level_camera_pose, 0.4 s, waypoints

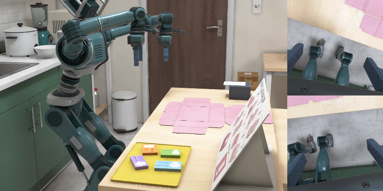R -31 338 1788, 0 100 0, -13 0 -99, 110. L 114 387 2122, 0 100 0, -13 0 -99, 110. Base. Camera 609, -1 27 96, 100 2 0
R492585697500600500487500401110 L529597780500600500487500401110 B500500500

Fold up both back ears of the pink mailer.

R492585696500600500487500401110 B525461489
